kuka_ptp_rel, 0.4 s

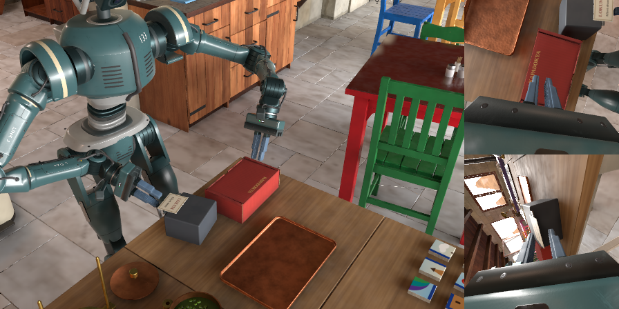R joints 26 55 -93 132 -47 -62 2, 337 -110 82, 86 35 -38, -35 -14 -93, 28. L joints 52 53 -55 104 83 -75 -37, 470 185 149, 12 -43 -90, -98 -20 -4, 13. Torso joints 422. Base. Camera 1224 -723 942, -57 60 -56, 73 69 0

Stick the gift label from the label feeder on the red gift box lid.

R: PTP_REL {A1 -2.11, A2 -2.17, A3 -0.19, A4 -5.45, A5 -11.88, A6 0.49, A7 6.92}
R: GRIP(17.6)
